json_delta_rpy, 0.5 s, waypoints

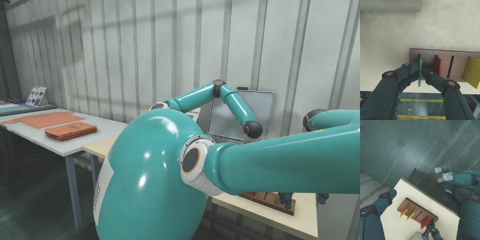R 329 -303 153, 0 0 -100, -96 28 1, 96, tips 0 -57 146, 12 56 147, -12 56 147. L 362 -45 55, 0 0 -100, 55 -83 0, 0, tips 0 9 145, 12 -8 147, -12 -8 146. Base. Camera -191 -605 511, 37 89 -25, 92 -38 1

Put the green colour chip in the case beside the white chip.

{"right": {"position": {"x": 0.1, "y": -0.2, "z": 0.0}, "thumb": {"thumb_x": 0.0, "thumb_y": -0.6, "thumb_z": 0.0}, "index": {"index_x": 0.0, "index_y": 0.9, "index_z": -0.1}, "middle": {"middle_x": 0.0, "middle_y": 0.3, "middle_z": 0.0}}, "left": {"position": {"x": 3.5, "y": 5.0, "z": 63.5}, "rotation": {"roll": -0.3, "pitch": 0.1, "yaw": 2.5}, "thumb": {"thumb_x": 0.0, "thumb_y": -19.9, "thumb_z": -11.4}, "index": {"index_x": 0.0, "index_y": 16.2, "index_z": -7.9}, "middle": {"middle_x": 0.0, "middle_y": 14.2, "middle_z": -7.3}}, "base": {"forward": -0.1, "left": 0.1, "turn_left": 0.0}}
